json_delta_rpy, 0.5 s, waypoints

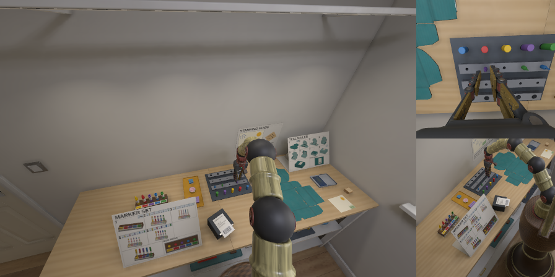R 668 -315 83, 0 0 -100, 12 99 0, 23. Base. Camera 63 156 1018, 75 -28 -60, -35 -94 0

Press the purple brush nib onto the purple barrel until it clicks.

{"arm": {"position": {"x": 0.1, "y": 0.2, "z": -37.7}, "rotation": {"roll": 0.1, "pitch": 0.0, "yaw": -0.3}, "grip": 0.00}}
